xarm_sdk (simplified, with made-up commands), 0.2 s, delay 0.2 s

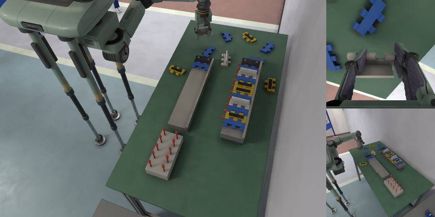R 608 332 93, 0 1 -100, -89 -45 0, 53. Base. Camera 910 -822 1035, -28 51 -81, 93 37 -9
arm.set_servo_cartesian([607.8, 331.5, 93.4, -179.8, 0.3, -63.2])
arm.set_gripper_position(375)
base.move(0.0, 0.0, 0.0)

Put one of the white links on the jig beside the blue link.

arm.set_servo_cartesian([623.5, 202.9, 100.3, -180.0, -0.2, -75.5])
arm.set_gripper_position(312)
